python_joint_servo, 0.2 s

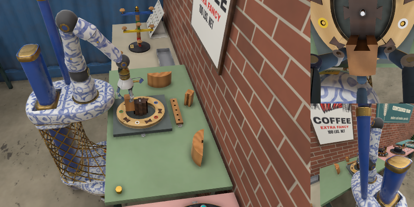R joints -86 -14 -96 144 -22 36 129, 313 -60 159, 1 1 -100, -51 -86 -2, 43, tips 0 -31 146, 27 15 146, -24 13 145. Torso joints 584. Base. Camera 355 -1145 1068, 8 74 -67, 99 -13 -2
arm.servo_j([-1.500, -0.244, -1.669, 2.517, -0.393, 0.630, 2.257])
arm.gripper.move(0.043)
arm.move_thumb(0.000, -0.031, 0.146)
arm.move_index(0.027, 0.015, 0.146)
arm.move_middle(-0.024, 0.013, 0.145)
torso.move(0.584)
base.move(0.000, 0.000, 0.000)

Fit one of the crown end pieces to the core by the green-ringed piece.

arm.servo_j([-1.663, -0.279, -1.830, 2.546, -0.493, 0.560, 2.360])
arm.gripper.move(0.028)
arm.move_thumb(0.001, -0.008, 0.137)
arm.move_index(0.005, -0.008, 0.132)
arm.move_middle(-0.013, 0.004, 0.140)
torso.move(0.585)
